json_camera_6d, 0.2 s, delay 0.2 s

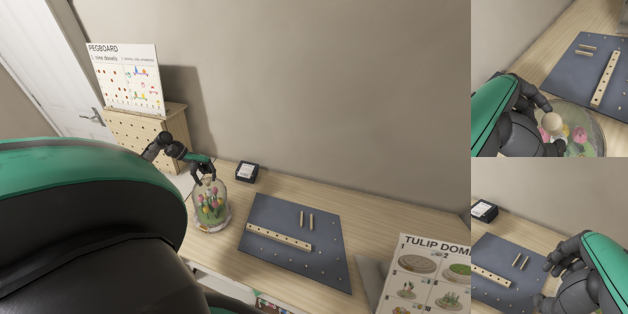R 400 111 237, -40 64 66, 30 -59 75, 30, tips 15 24 125, 21 69 126, 4 70 125, -12 70 122, -28 72 109. L -116 95 632, 21 94 28, -88 31 -36, 23, tips 14 -21 124, 15 -74 125, 7 -43 66, -10 -42 58, -22 -40 53. Base. Head 42 38. Camera 715, 0 -78 -62
{"right": {"position": [0.400, 0.111, 0.237], "rotation": [-0.868, -0.494, -0.046, 0.295, -0.588, 0.753], "gripper": 0.030, "thumb": [0.015, 0.024, 0.125], "index": [0.021, 0.069, 0.126], "middle": [0.004, 0.070, 0.125], "ring": [-0.012, 0.070, 0.122], "little": [-0.028, 0.072, 0.109]}, "left": {"position": [-0.116, 0.095, 0.632], "rotation": [0.420, 0.166, -0.892, -0.882, 0.307, -0.358], "gripper": 0.023, "thumb": [0.014, -0.021, 0.124], "index": [0.015, -0.074, 0.125], "middle": [0.007, -0.043, 0.066], "ring": [-0.010, -0.042, 0.058], "little": [-0.022, -0.040, 0.053]}, "base": [0.000, 0.000, 0.000], "head": [0.733, 0.665]}

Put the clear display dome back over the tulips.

{"right": {"position": [0.401, 0.111, 0.237], "rotation": [-0.868, -0.494, -0.046, 0.295, -0.588, 0.753], "gripper": 0.030, "thumb": [0.015, 0.024, 0.125], "index": [0.021, 0.069, 0.126], "middle": [0.004, 0.069, 0.125], "ring": [-0.012, 0.070, 0.122], "little": [-0.028, 0.072, 0.109]}, "left": {"position": [-0.125, 0.047, 0.613], "rotation": [0.420, 0.167, -0.892, -0.882, 0.308, -0.357], "gripper": 0.025, "thumb": [0.015, -0.019, 0.124], "index": [0.015, -0.075, 0.125], "middle": [0.007, -0.044, 0.074], "ring": [-0.010, -0.041, 0.064], "little": [-0.021, -0.040, 0.057]}, "base": [0.000, 0.000, 0.000], "head": [0.732, 0.665]}
